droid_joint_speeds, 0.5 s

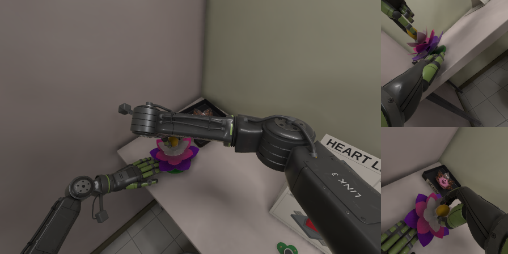R joints 74 -10 -92 75 40 -100 109, 479 115 907, 0 0 -100, 90 -44 0, 29, tips 15 24 125, 24 67 125, 7 67 125, -10 43 56, -22 42 51. L joints -15 25 3 101 75 -53 -65, 375 219 746, 22 -26 -94, -62 71 -34, 30, tips 55 -104 74, 27 -143 97, 4 -153 102, -18 -145 98, -40 -123 85. Torso joints 452. Base. Head 7 49. Camera 98 12 1418, 66 8 -75, 12 -99 0

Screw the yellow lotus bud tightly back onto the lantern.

[-0.04, -0.15, 0.07, -0.26, 0.01, -0.18, 0.22, 0.56, 0.001, -0.035, 0.005, 0.001, 0.021, 0.003, 0.000, 0.026, 0.002, 0.001, -0.003, 0.003, -0.001, -0.002, 0.002, 0.00, 0.00, 0.00, 0.00, 0.00, 0.00, 0.00, 0.85, 0.000, 0.000, 0.000, 0.000, 0.000, 0.000, 0.000, 0.000, 0.000, 0.000, 0.000, 0.000, 0.000, 0.000, 0.000, 0.000, 0.000, 0.000, 0.000, 0.00, 0.00]
